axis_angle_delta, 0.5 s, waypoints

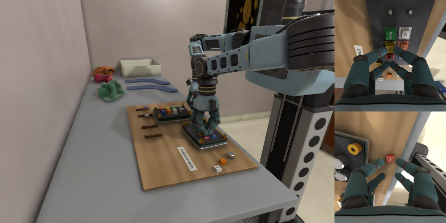R 306 -194 41, -2 7 -100, -97 -26 0, 23, tips 19 -20 131, 19 20 131, -19 19 131, -19 -19 131. L 394 68 65, -1 7 -100, -100 -8 0, 11, tips 19 14 131, 19 -13 131, -19 -8 131, -19 5 131. Base. Camera 693 629 403, -25 -89 -39, -96 27 0

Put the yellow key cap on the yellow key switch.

right position: 0.0 0.0 0.0; thumb: 0.0 0.0 0.0; index: 0.0 0.0 0.0; middle: 0.0 0.0 0.0; ring: 0.0 0.1 0.0
left position: 0.0 0.0 -0.1; rotation: 0.98 0.16 -0.14 0.1; gripper: 2.2; thumb: 0.0 0.7 0.0; index: 0.0 -0.6 0.0; middle: 0.0 -0.8 0.0; ring: 0.0 1.0 0.0
base: 0.0 0.0 0.0
